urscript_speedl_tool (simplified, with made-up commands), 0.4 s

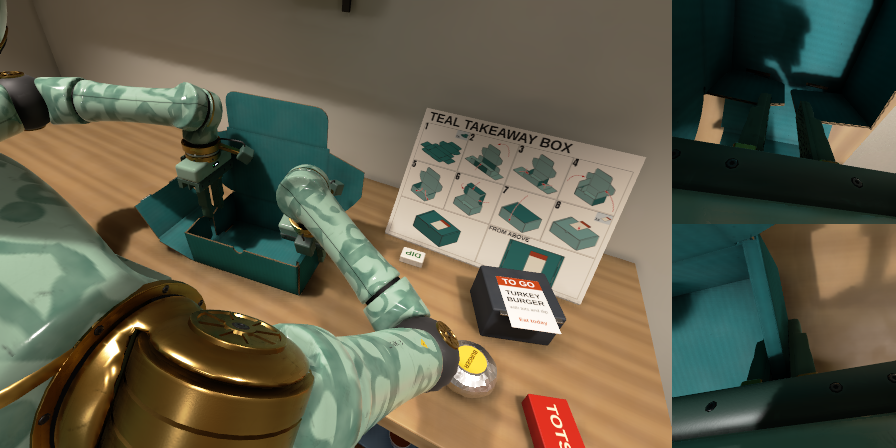R -8 495 552, 11 93 35, 94 1 -33, 11. L -232 437 621, 0 100 2, -34 2 -94, 27. Base. Camera 523, 4 60 80, 100 -6 0

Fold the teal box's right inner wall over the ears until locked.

right: speedl(in_tool([0.000, 0.002, 0.001, 0.00, 0.00, 0.00]), a=5)
right: rq_move(231)
left: speedl(in_tool([0.000, 0.000, 0.000, 0.00, 0.00, 0.00]), a=5)
left: rq_move(190)
set_base([0.000, 0.000, 0.000])
